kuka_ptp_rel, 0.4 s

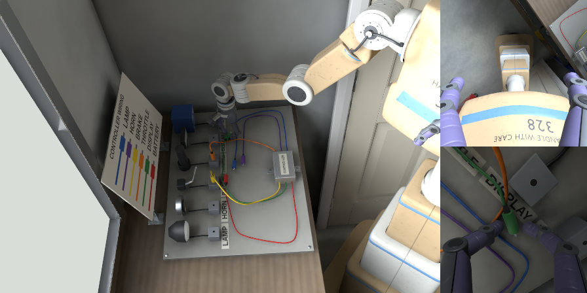R joints 10 29 76 47 4 -76 15, 139 -700 890, 5 -1 -100, -12 -99 1, 24, tips 0 -21 146, 0 20 146. L joints 161 -12 -117 82 -49 74 -75, 284 -3 1446, 0 0 -100, 0 -100 0, 126, tips 0 75 146, 0 -74 147. Torso joints 737. Base. Camera 851 -1 2090, -42 -45 -79, -63 77 -10

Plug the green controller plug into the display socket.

R: PTP_REL {A1 0.03, A2 0.58, A3 -2.14, A4 -1.02, A5 0.45, A6 0.03, A7 0.35}
R: GRIP(24.1)
